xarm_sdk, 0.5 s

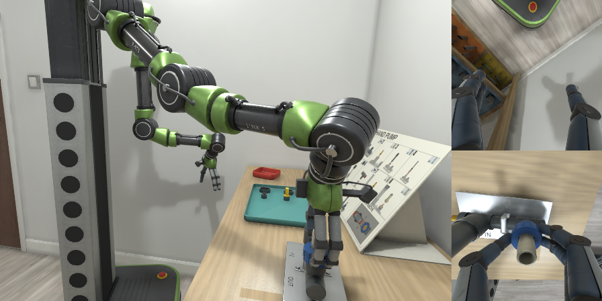R 528 -634 842, 0 -1 -100, -18 -98 1, 39, tips 0 -30 145, 12 26 146, -12 26 146. L 379 252 688, 0 0 -100, -50 87 0, 126, tips 0 75 145, 12 -74 147, -12 -74 147. Camera 307 -1046 1103, 12 98 -18, 99 -11 3
right.set_servo_cartesian([528.3, -634.1, 842.2, 179.2, -0.3, -10.5])
right.set_gripper_position(262)
right.move_thumb(0.0, -30.1, 144.7)
right.move_index(11.5, 26.0, 146.4)
right.move_middle(-11.5, 25.8, 146.2)
left.set_servo_cartesian([378.8, 251.8, 687.9, 179.9, -0.2, -150.2])
left.set_gripper_position(850)
left.move_thumb(0.0, 75.2, 145.4)
left.move_index(11.5, -74.1, 146.5)
left.move_middle(-11.5, -74.1, 146.5)

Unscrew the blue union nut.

right.set_servo_cartesian([528.7, -633.1, 843.0, 180.0, -0.2, -49.3])
right.set_gripper_position(312)
right.move_thumb(0.0, -34.0, 144.8)
right.move_index(11.5, 29.7, 146.5)
right.move_middle(-11.5, 29.4, 146.2)
left.set_servo_cartesian([379.3, 251.0, 688.0, 179.9, -0.2, -150.2])
